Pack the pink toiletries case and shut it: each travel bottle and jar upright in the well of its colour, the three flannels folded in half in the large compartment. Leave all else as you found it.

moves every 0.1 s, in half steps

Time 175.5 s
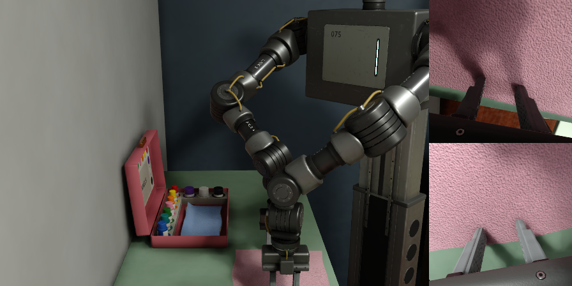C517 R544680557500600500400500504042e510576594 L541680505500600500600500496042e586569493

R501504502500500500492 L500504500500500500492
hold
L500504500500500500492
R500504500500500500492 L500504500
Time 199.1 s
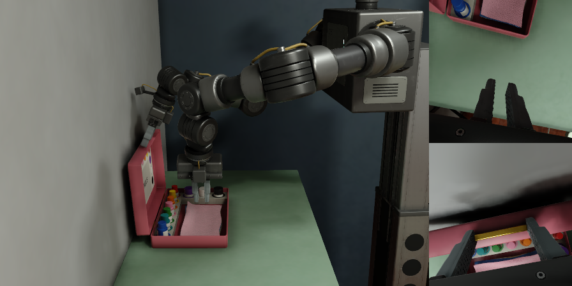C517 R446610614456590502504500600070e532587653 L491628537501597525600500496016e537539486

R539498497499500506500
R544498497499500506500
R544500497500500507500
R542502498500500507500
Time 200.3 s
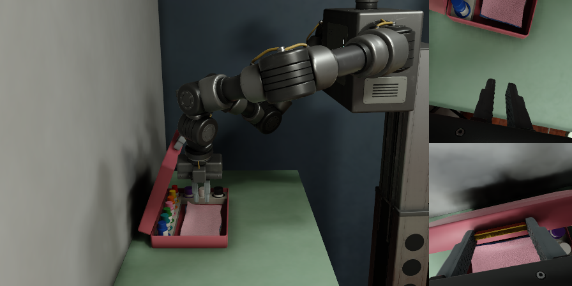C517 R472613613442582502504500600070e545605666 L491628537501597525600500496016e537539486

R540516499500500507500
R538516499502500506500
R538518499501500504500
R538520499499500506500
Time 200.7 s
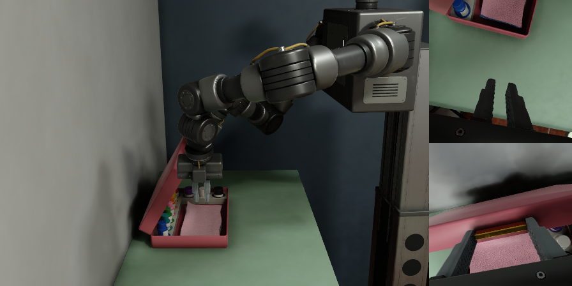C517 R480617613438579503504500600070e548608672 L491628537501597525600500496016e537539486

R538522499500500507500
R536522500500500507500
R532522500501500504500
R529520500501500504500
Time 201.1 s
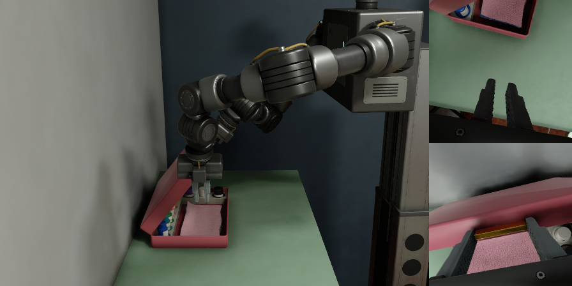C517 R487622612434575503504500600070e548608679 L491628537501597525600500496016e537539486

R523518501
R516512502499500503500
R510508500
hold
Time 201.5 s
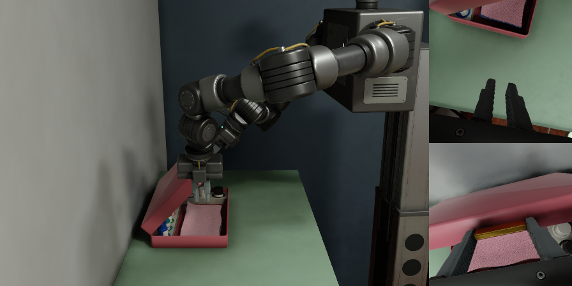C517 R491625612432573503504500600070e547607683 L491628537501597525600500496016e537539486

hold
hold
R503502501
R506506501
R512510499499500503500
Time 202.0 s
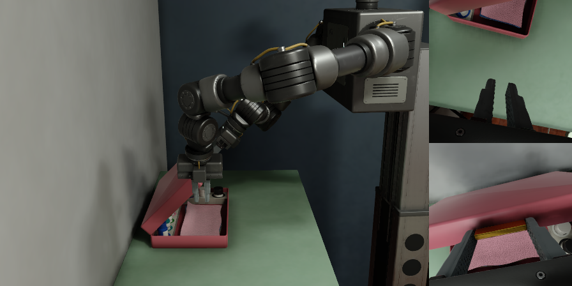C517 R492625612432573503504500600070e547607683 L491628537501597525600500496016e537539486

R516514502501500504500
R522520500501500504500
R524526500499500506500
R526528499499500506500
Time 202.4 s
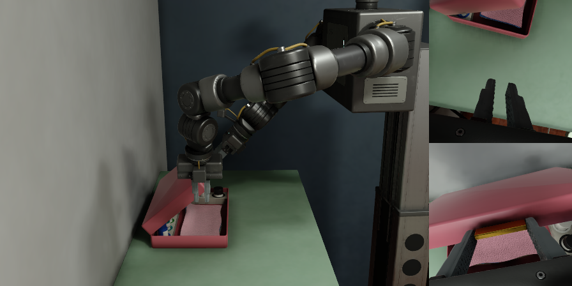C517 R496629612429571503504500600070e544604686 L491628537501597525600500496016e537539486

R524528500501500504500
R524530500501500504500
R524530500501500504500
R522530500499500506500
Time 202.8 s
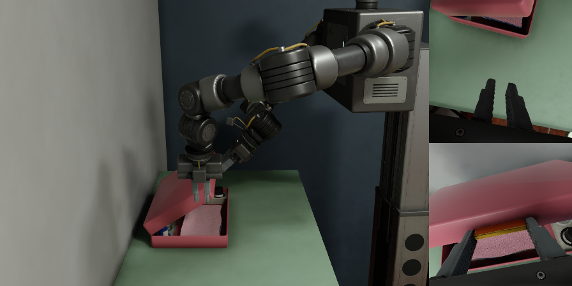C517 R501636612426567503504500600070e540601688 L491628537501597525600500496016e537539486

R522532500499500506500
R520534501501500504500
R519534499501500504500
R517532500502500506500
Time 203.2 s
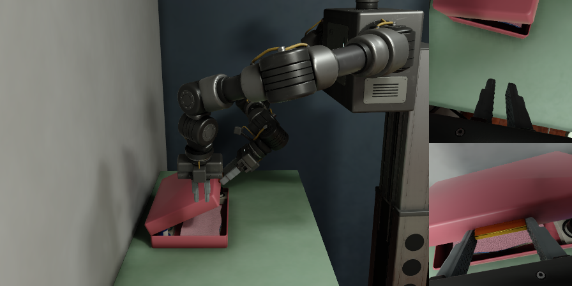C517 R505643611423564503504500600070e536596686 L491628537501597525600500496016e537539486

R517534500499500506500
R514534500501500504500
R514536500501500504500
R513536501499500506500
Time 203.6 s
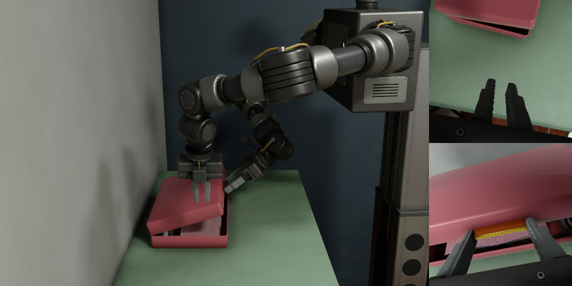C517 R508650611420560503504500600070e533593681 L491628537501597525600500496016e537539486

R511536502499500506500
R510536500501500504500
R508536502501500504500
R508536502499500506500
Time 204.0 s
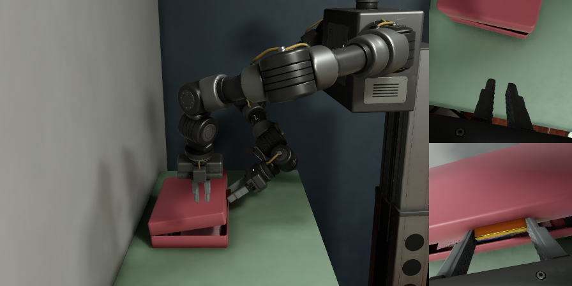C517 R511658611418557503504500600070e532592675 L491628537501597525600500496016e537539486

R506536501499502506500
R506532501501502504500
R504526502
R503518501501500502500
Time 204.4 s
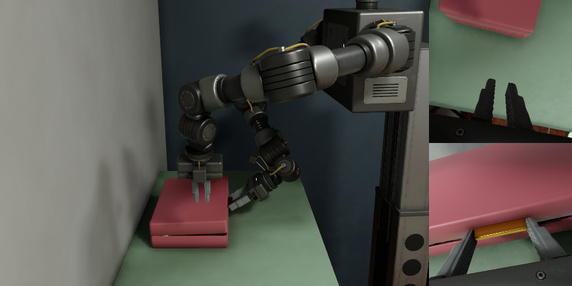C517 R511665611415553503504500600070e533593669 L491628537501597525600500496016e537539486

R501512502
hold
hold
R501500502
hold
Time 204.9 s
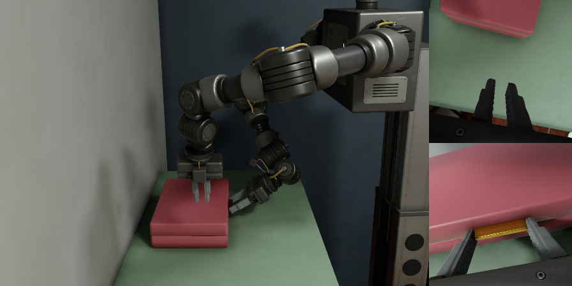C517 R512666611415553503504500600070e533593668 L491628537501597525600500496016e537539486

R501500502500500500530 L500498500500500500540
L500498500500500500540
L501500502500500500540
L501500502500500500540
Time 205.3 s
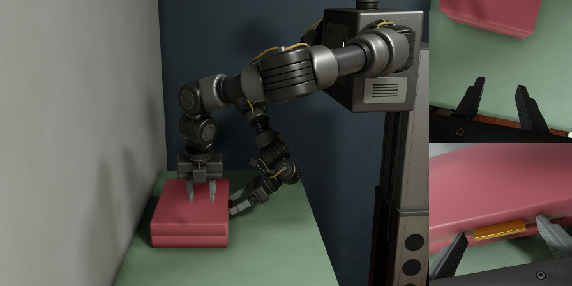C517 R512666611415553503504500600100e533593668 L491628537501597525600500496051e537539486

L500500500500500500540
L500500500500500500540
L500500500500500500528
hold
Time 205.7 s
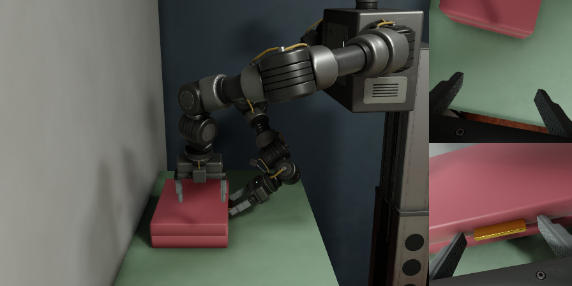C517 R512666611415553503504500600100e533593668 L491628537501597526600500496100e537539486

hold
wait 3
R504496499
R510494500
R517488500
